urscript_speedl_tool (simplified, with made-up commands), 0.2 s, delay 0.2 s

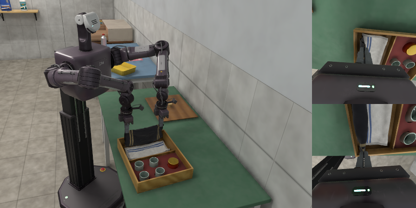R -133 877 1269, 0 100 0, 38 0 -93, 2. L 69 878 1353, 0 100 0, 38 0 -92, 2. Base. Camera 1027, 2 48 88, 100 -5 0

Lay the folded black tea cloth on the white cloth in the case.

right: speedl(in_tool([-0.001, 0.107, 0.103, 0.00, 0.00, 0.00]), a=5)
right: rq_move(255)
left: speedl(in_tool([-0.003, 0.104, 0.102, 0.02, -0.01, 0.00]), a=5)
left: rq_move(255)
set_base([0.000, 0.000, 0.00])
